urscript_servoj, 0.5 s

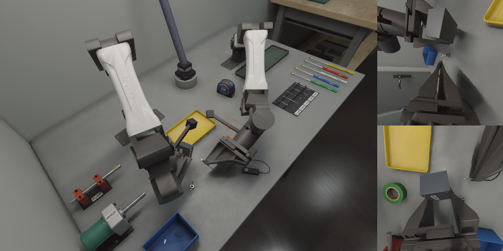R joints -19 13 111 67 75 51, 314 -305 53, -10 32 -94, 95 31 0, 39. L joints 48 56 71 -10 51 79, 376 -258 65, -1 -93 -36, -13 35 -93, 5. Camera 600 -499 626, -50 40 -77, 69 72 -7
servoj([-0.3341, 0.2337, 1.9439, 1.1765, 1.3017, 0.8909]) # right
rq_move(121) # right
servoj([0.8338, 0.9744, 1.2416, -0.1687, 0.8861, 1.3863]) # left
rq_move(239) # left

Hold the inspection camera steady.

rq_move(155) # right
servoj([0.9139, 0.8149, 1.5189, -0.4020, 1.1447, 1.4483]) # left
rq_move(255) # left
